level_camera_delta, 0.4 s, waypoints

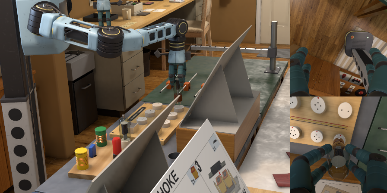R 99 607 1809, -1 100 -1, 23 1 97, 23, tips 19 -19 130, 19 20 130, -19 22 131, -19 -21 131. L -219 469 2290, 0 100 0, 4 0 -100, 112, tips 19 66 131, 19 -66 131, -19 -66 131, -19 66 131. Base. Camera 754, -2 34 94, 100 5 0

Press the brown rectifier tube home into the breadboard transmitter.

R501501502501500499485t500509497i501485495m501481492r501518493 L496502495501503500500 B500500500
